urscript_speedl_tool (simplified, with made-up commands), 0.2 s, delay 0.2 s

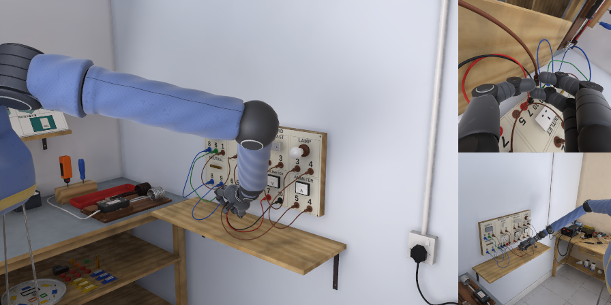R -14 646 1781, -29 49 82, -63 -74 21, 0, tips 0 -10 159, 15 16 161, -15 2 158. Base. Camera 1577, 0 24 97, 100 1 0

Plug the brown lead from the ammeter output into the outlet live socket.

speedl(in_tool([-0.062, -0.050, 0.014, 0.07, -0.36, 0.56]), a=5)
rq_move(254)
set_thumb([0.000, -0.005, 0.000])
set_index([0.000, 0.000, 0.000])
set_middle([0.000, 0.000, 0.000])
set_base([0.000, 0.000, 0.00])
